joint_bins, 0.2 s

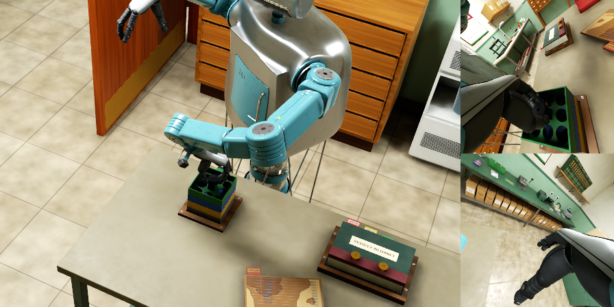R joints 122 14 -61 87 75 -115 66, 470 -51 516, 0 0 -100, 100 0 0, 96, tips 15 -12 123, 21 106 124, 4 106 125. L joints 101 32 -112 102 117 -95 -133, 360 191 127, 0 0 -100, 95 -32 0, 26, tips 16 -26 124, 21 -67 125, 4 -67 125. Torso joints 309. Base. Camera 1111 1349 1530, -41 -60 -68, -86 50 9

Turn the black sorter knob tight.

128 128 128 128 128 128 128 255 128 128 128 128 128 128 128 128 128 132 113 123 143 101 113 78 29 128 128 128 128 128 128 128 128 128 128 128 128 128
